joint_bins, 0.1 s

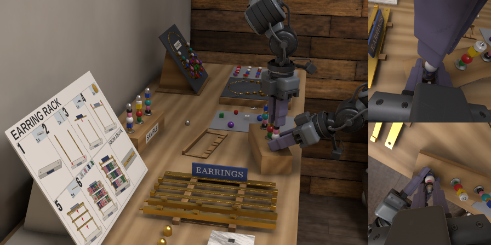R joints 49 -15 -99 72 -79 -38 139, 238 152 140, 0 0 -100, 61 -79 0, 15. L joints -47 9 -13 98 0 8 -4, 238 152 75, 82 -26 -50, -30 -95 0, 26. Torso joints 700. Base. Camera 364 1515 655, 8 -93 -36, -100 -9 1

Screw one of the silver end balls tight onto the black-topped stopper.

125 129 132 127 125 124 149 0 128 128 128 128 128 128 128 0 128 128 128 128
